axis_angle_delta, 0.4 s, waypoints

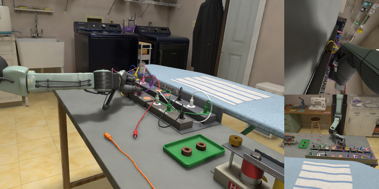R 659 30 48, 93 -4 -35, 9 99 10, 0, tips 17 42 128, 25 65 133, 8 55 76, -13 51 68. Base. Camera 183 -773 329, 50 81 -31, 86 -50 6

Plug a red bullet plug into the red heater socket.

position: 0.0 0.1 0.3; rotation: -0.79 0.57 0.21 1.1; thumb: 0.9 2.9 -1.9; index: 0.7 -3.0 -2.5; middle: 0.0 0.0 0.0; ring: 0.0 0.0 0.0
base: 0.0 0.0 -0.1
